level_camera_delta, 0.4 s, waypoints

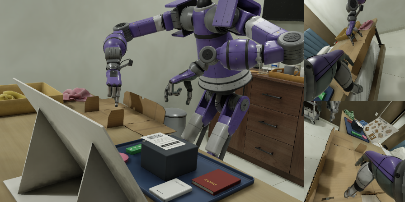R -144 362 1380, 0 100 0, 12 0 -99, 59, tips 15 -5 124, 15 95 127, 6 43 74, -10 40 66. L 116 318 1260, -5 100 -1, 99 5 -15, 47, tips 14 -4 123, 15 -89 124, 6 -43 74, -10 -40 66. Base. Camera 417, 1 25 97, 100 -4 0

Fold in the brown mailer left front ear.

R500500500500500500501t500500500i500505499m500500500r500500499 L518503511502516503501t500500500i500500501m500500500r500500500 B500500500
